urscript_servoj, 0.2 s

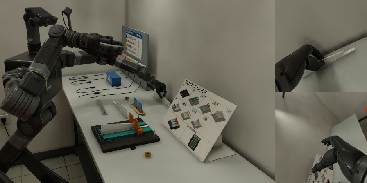R joints 96 58 -44 127 -134 91 -36, 471 -244 547, 83 54 -11, 54 -84 -8, 96, tips 15 -12 123, 21 106 124, 4 106 125, -13 107 122, -28 104 102. L joints 85 55 -106 60 70 -30 60, 646 487 43, 22 -17 -96, -85 -52 -10, 0, tips 15 -41 124, 21 -54 125, 7 -52 125, -10 -41 64, -21 -39 58. Torso joints 316. Base. Camera 688 -1245 721, -12 93 -35, 99 13 2
servoj([1.6769, 1.0205, -0.7713, 2.2089, -2.3392, 1.5914, -0.6306]) # right
rq_move(0) # right
set_thumb([0.015, -0.012, 0.123]) # right
set_index([0.021, 0.106, 0.124]) # right
set_middle([0.004, 0.106, 0.125]) # right
set_ring([-0.013, 0.107, 0.122]) # right
set_little([-0.028, 0.104, 0.102]) # right
servoj([1.4862, 0.9539, -1.8486, 1.0443, 1.2178, -0.5166, 1.0440]) # left
rq_move(255) # left
set_thumb([0.015, -0.041, 0.124]) # left
set_index([0.021, -0.054, 0.125]) # left
set_middle([0.007, -0.052, 0.125]) # left
set_ring([-0.010, -0.041, 0.064]) # left
set_little([-0.021, -0.039, 0.058]) # left
set_torso([0.316])
set_base([0.000, 0.000, 0.0000])

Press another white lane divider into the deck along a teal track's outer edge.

servoj([1.6774, 1.0211, -0.7707, 2.2099, -2.3386, 1.5920, -0.6302]) # right
servoj([1.4994, 0.9638, -1.8436, 1.0585, 1.2187, -0.5319, 1.0386]) # left
rq_move(254) # left
set_thumb([0.021, -0.080, 0.099]) # left
set_index([0.019, -0.033, 0.115]) # left
set_middle([0.004, -0.032, 0.111]) # left
set_ring([-0.010, -0.041, 0.061]) # left
set_little([-0.020, -0.040, 0.055]) # left
set_base([0.000, 0.000, -0.0002])
